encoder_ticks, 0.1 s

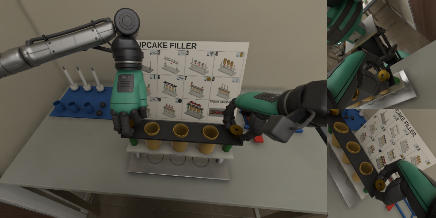R joints 103 71 -97 142 67 -59 43, 371 -115 993, -1 1 -100, 82 57 0, 26, tips 14 26 124, 23 67 125, 6 67 125, -10 43 56, -22 42 51. L joints 85 48 -77 107 121 -109 -105, 345 153 993, 0 -1 -100, 99 16 0, 25, tips 15 -27 124, 24 -68 125, 7 -67 125, -10 -43 57, -22 -42 51. Torso joints 268. Base. Head 11 43. Camera 125 14 1319, 65 14 -75, 19 -98 -2
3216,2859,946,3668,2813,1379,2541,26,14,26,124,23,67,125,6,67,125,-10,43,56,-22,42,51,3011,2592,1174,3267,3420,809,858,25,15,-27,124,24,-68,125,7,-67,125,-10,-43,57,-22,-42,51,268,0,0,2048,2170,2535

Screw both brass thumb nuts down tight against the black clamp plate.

3218,2854,947,3665,2819,1378,2527,10,15,31,124,23,65,125,6,66,125,-10,43,56,-21,41,51,3009,2599,1176,3271,3423,816,870,10,15,-32,123,24,-65,124,7,-65,124,-10,-43,57,-22,-42,51,268,0,0,2048,2170,2535
